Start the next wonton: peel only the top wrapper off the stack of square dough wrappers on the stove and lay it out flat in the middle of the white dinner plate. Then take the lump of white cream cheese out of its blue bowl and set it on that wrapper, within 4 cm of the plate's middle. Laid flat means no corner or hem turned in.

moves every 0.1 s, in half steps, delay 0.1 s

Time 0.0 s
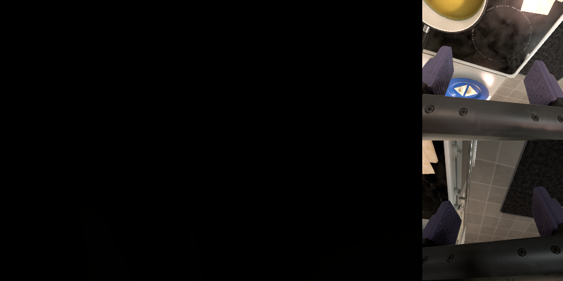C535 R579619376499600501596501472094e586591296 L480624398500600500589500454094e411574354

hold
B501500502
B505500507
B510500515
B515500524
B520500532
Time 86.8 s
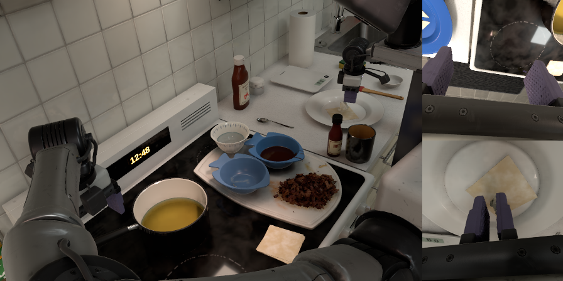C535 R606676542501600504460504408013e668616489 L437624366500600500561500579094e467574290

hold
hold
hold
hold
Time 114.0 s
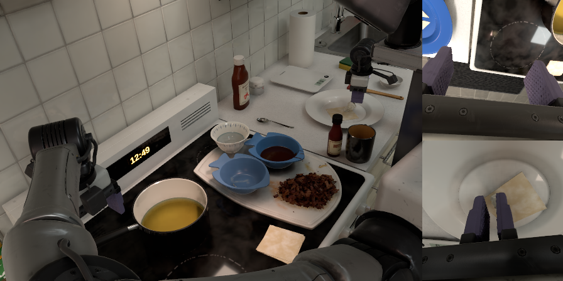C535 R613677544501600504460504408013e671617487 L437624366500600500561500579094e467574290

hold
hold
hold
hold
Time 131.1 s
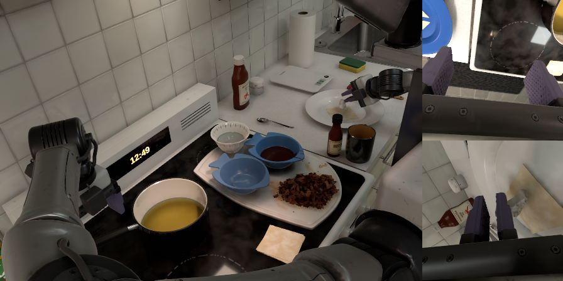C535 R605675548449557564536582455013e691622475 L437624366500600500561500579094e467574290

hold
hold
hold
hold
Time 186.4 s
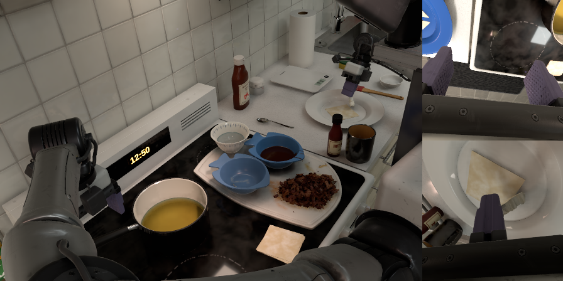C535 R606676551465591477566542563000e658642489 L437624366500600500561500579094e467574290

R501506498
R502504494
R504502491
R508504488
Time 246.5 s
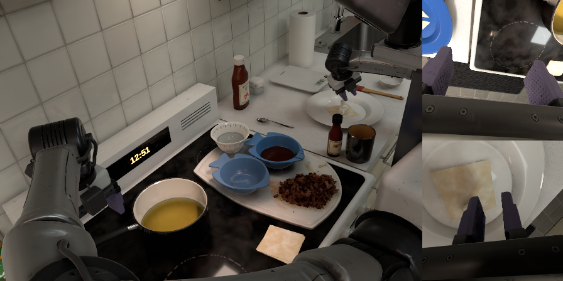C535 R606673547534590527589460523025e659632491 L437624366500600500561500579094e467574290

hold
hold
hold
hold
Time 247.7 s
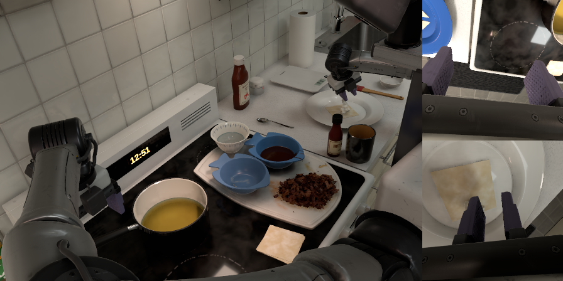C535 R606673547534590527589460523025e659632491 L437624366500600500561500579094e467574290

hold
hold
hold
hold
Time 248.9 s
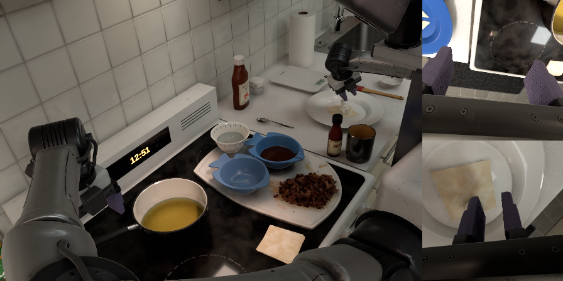C535 R606673547534590527589460523025e659632491 L437624366500600500561500579094e467574290

hold
hold
R501500503498496506500 L501514498500500500460
R499502504497490512500 L504528498500500500460
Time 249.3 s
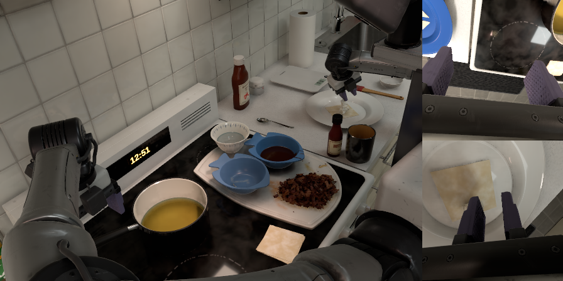C535 R606673547534590527589460523025e659632491 L437624366500600500561500579094e467574290

R500502507494488515500 L506538495500500500460
R500500507494488515500 L505540496
R499500509494488515500 L505538496500500500460
R497500508494486515500 L505538496500500500465
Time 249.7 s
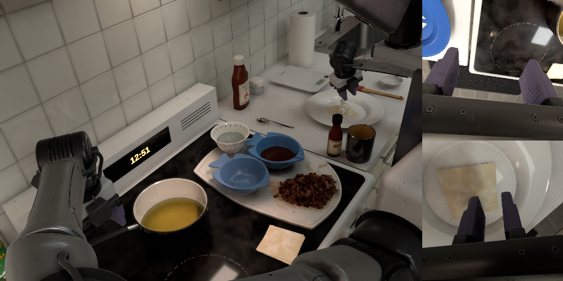C535 R605673548522594526590471532025e663631490 L438632365500600500561500579071e466578289

R498500506495486518500 L505536496
R498500506496486517500 L504530498
R500502507494488515500 L501518498
R497502508494488515500 L501508498
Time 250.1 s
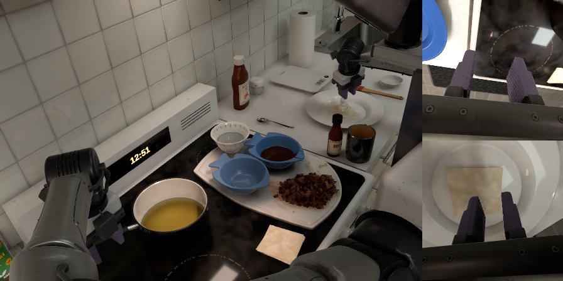C535 R605673549510597524590481540025e666631489 L439638365500600500561500579040e465580288

R497500508494486515500
R498500506494486515500
R501500506494488515500
R501500506497490515500
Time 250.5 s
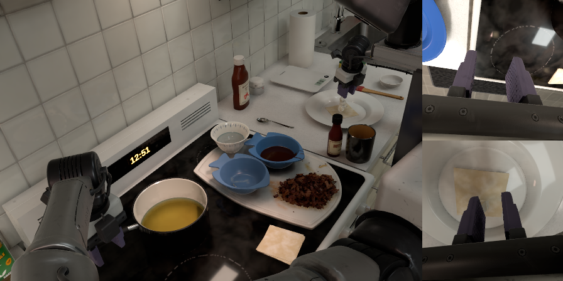C535 R605673551495598519586494550025e668631488 L439639365500600500561500579040e465580288

R499500504499494509500
hold
hold
hold
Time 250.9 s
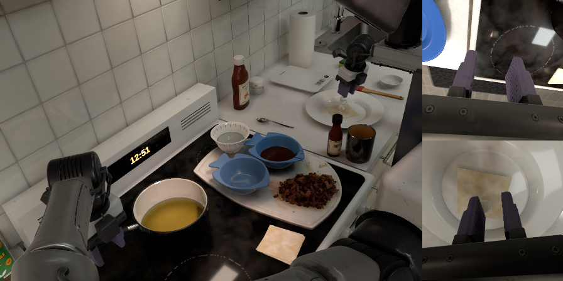C535 R605673552489598518585499553025e669631487 L439639365500600500561500579040e465580288

R498500499
R497500498
R493500495499498502500 B500499498
R491500496 B501498497
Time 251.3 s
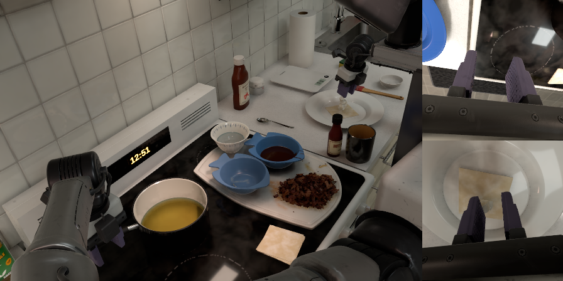C535 R604673551489598518584500554025e669632487 L439639365500600500561500579040e465580288

R488500497500498500500 B501497496
R481498496 B501496496
R478500493498498499500 B501495494
R476500493498498499500 B501494493
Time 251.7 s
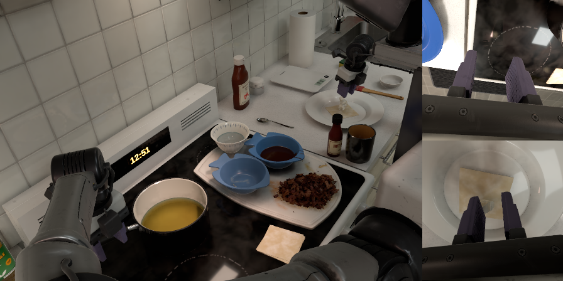C535 R604674551489598517584500554025e670632489 L440639368500600500562500578040e465580292

R471500492500496500500 B501494492
R466500489 B501493491
R463500487500496500500 B502492490
R460500487500496500500 B502491489
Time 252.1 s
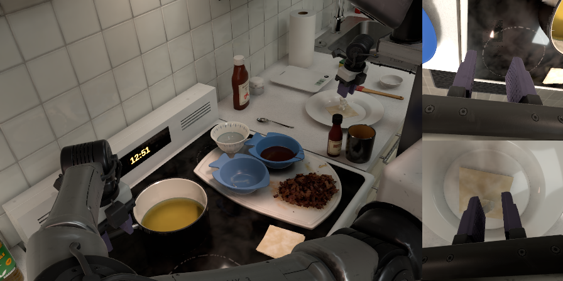C535 R604674551489598517584500554025e671633490 L442639374500600500564500577040e465580297

R456500487500494500500 B502490488
R454502483500494500500 B502490487
R451500483500494500500 B503489486
R446498483500494500500 B503488486
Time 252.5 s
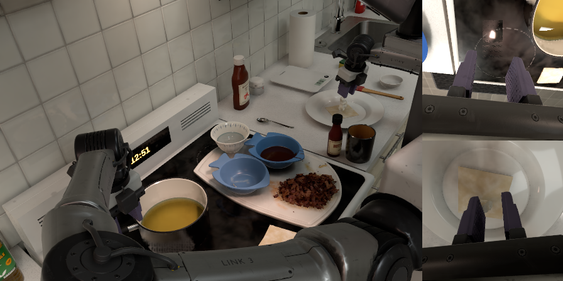C535 R604674551489598518584500554025e673634493 L446639383500600500567500574040e466580305

R443500480500494500500 B503487485
R444500479500494500500 B504487484
R440500478500494500500 B504487483
R437498479500494500500 B504486482
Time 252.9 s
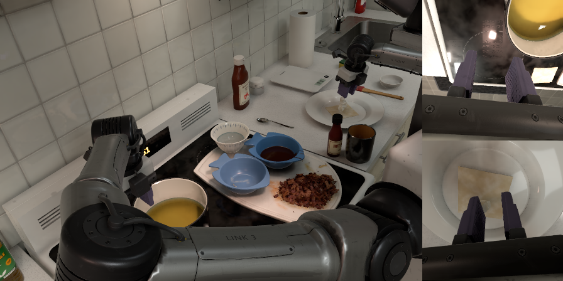C535 R604673552489598518584500554025e675636496 L450639395500600500570500571040e467580316

R436500476500492500500 B505486482
R435502475500492500500 B505485481
R429498476500492500500 B505484481
R431500470500492500500 B506484480
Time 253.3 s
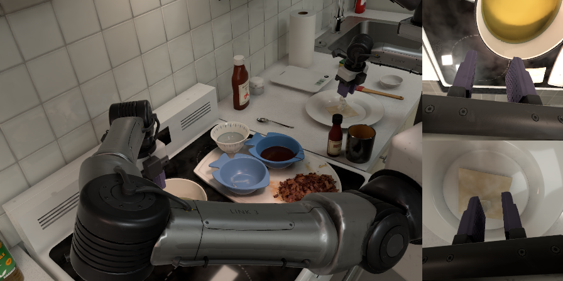C535 R605674552489598518584499554025e678637499 L456639408500600500574500567040e468580328

R430500471500492500500 B506484480
R427500472499492502500 B506484480
R429500469500492500500 B507484479
R429500469500492500500 B507484479
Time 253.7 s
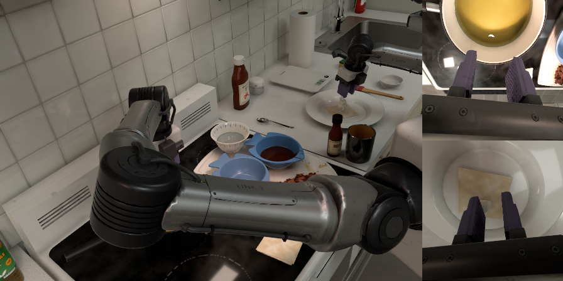C535 R605674552489598517584500554025e680638503 L463639422500600500578500563040e470580342

R427498469500492500500e453500509 B507483479
R429502469500492500500e453498509 B508483479
R428500468500490500500 B508483478
R427498469500490500500 B508484478
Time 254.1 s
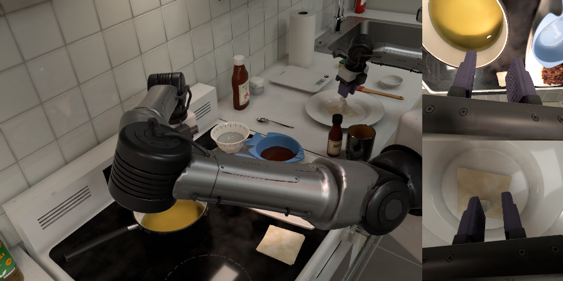C535 R605674552489598518584499554025e682638507 L470639437500600500582500558040e473580356

R429500466500492500500 B509484478
R429502466499492502500 B509484479
R429500466499492502500 B509484479
R433500467500492500500 B509484479
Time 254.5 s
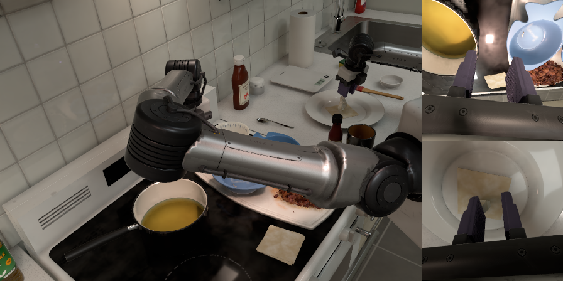C535 R605673552489598517585500553025e684639510 L479639452500600500585500553040e477580371

R432500465500492500500 B509485479
R433500467500492500500 B509485479
R435500468500492500500 B509486479
R437500469500492500500 B510486480
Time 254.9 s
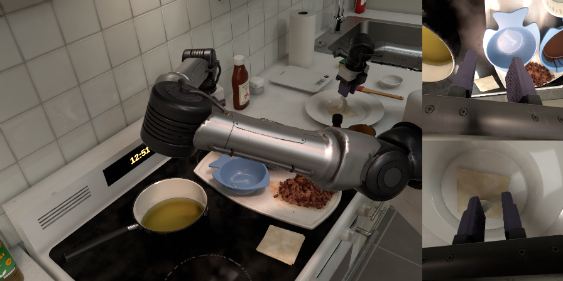C535 R605674552489598518585500553025e685639513 L487639466500600500588500547040e480580385

R438500470500492500500 B510487481
R438498470500492500500 B509487481
R444500469500492500500 B508487481
R447500468500492500500 B509488482
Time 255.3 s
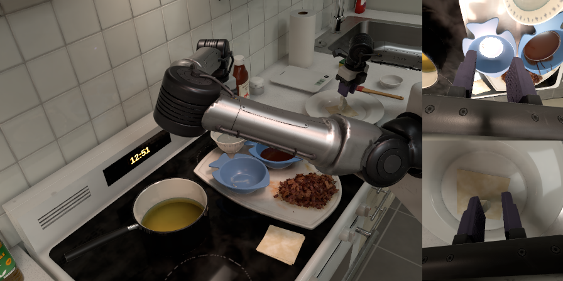C535 R605673552489598518585500553025e686639515 L496639478500600500591500542040e484580398

R447500471500494500500 B509489483
R448498474500494500500 B509489484
R453500473500494500500 B508490485
R458502473500494500500 B508491485
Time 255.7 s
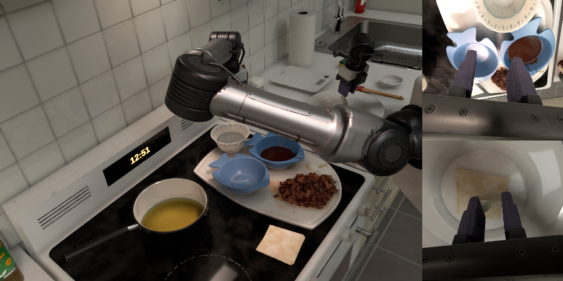C535 R606674552490598518585499553025e687639517 L503639489500600500592500538040e488580410

R457500478500494500500 B507491486
R457500478500494500500 B507491487
R464500478500494500500 B507492488
R467500480 B507494488
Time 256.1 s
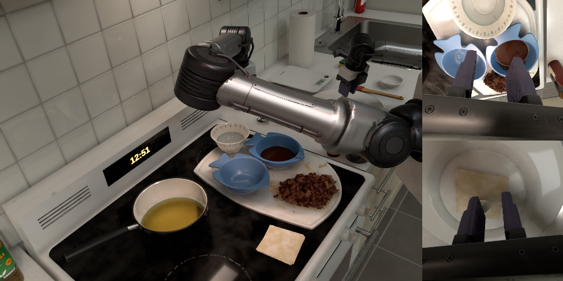C535 R606674552490598518584499554025e687639518 L509639497500600500594500535040e491580419

R468500483499496502500 B506494489
R471500482 B505494491
R477502484500496500500 B504495492
R479500488 L500500500 B504496493
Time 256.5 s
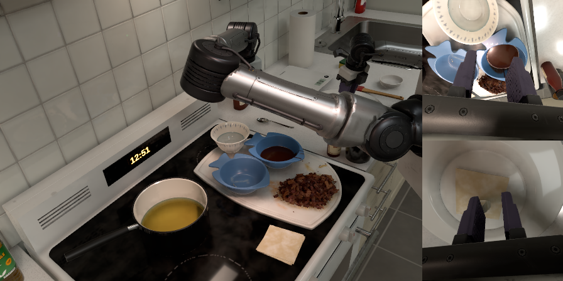C535 R606674552489598517585500553025e688639519 L514640503500600500595500532040e493580425

R480498491500498500500 B504496493
R484500491500498500500 B503497494
R490500493 B502498496
R492500494 B502498497
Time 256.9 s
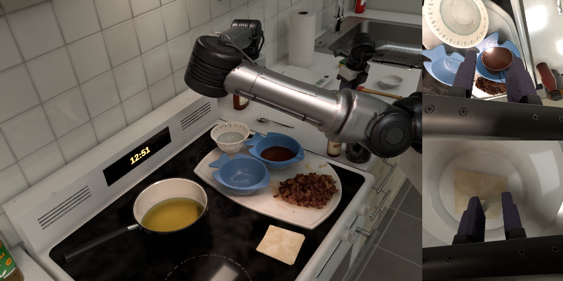C535 R606673553489598518585500553025e688639520 L517639507500600500595500530040e495580429

R493500495
R498500499
hold
hold
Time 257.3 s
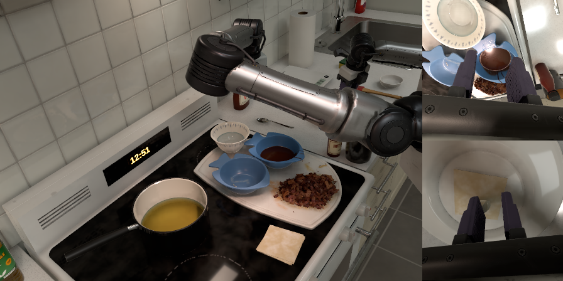C535 R606674553489598518585500553025e688639520 L517639508500600500595500530040e495580430

hold
hold
hold
hold
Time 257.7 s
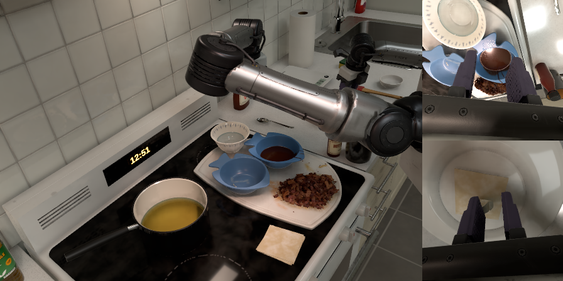C535 R606674553489598518585500553025e688639520 L517639508500600500595500530040e495580430

hold
hold
hold
hold
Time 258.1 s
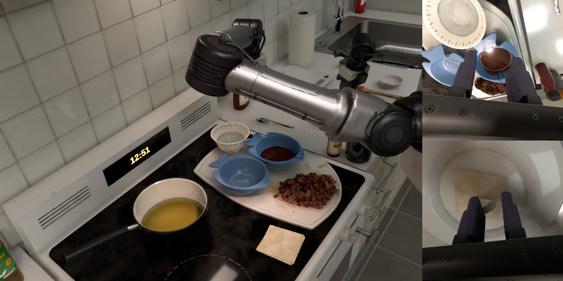C535 R606674553489598518585500553025e688639520 L517639507500600500595500530040e495580430

hold
hold
hold
hold
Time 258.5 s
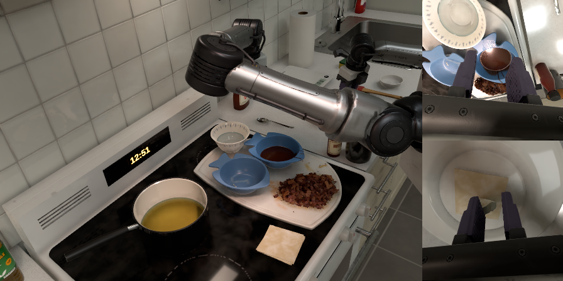C535 R606674553489598518585500553025e688639520 L517639507500600500595500530040e495580430

hold
hold
hold
hold
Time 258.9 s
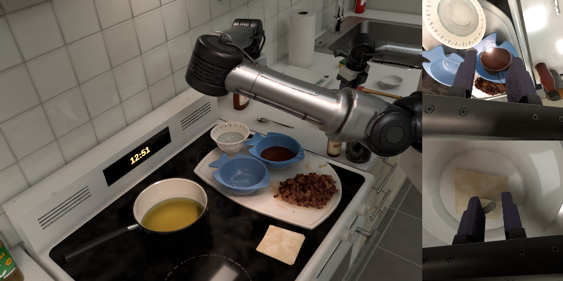C535 R606674553489598518585500553025e688639520 L517639507500600500595500530040e495580430

hold
hold
hold
hold
